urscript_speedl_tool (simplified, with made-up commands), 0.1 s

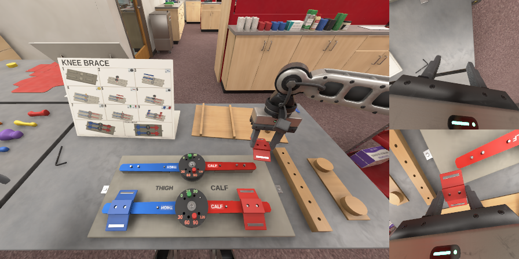R 221 343 254, 0 99 -15, -99 3 16, 51. L -440 281 82, 0 100 0, -42 0 -91, 62. Base. Head 0 47. Camera 430, 0 73 68, 100 0 0

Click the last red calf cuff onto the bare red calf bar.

right: speedl(in_tool([0.137, 0.173, 0.041, 0.03, 0.05, -0.46]), a=5)
right: rq_move(160)
left: speedl(in_tool([0.000, 0.000, 0.000, 0.00, 0.00, 0.00]), a=5)
left: rq_move(112)
set_base([0.000, 0.000, 0.00])
set_head([0.00, 0.00])
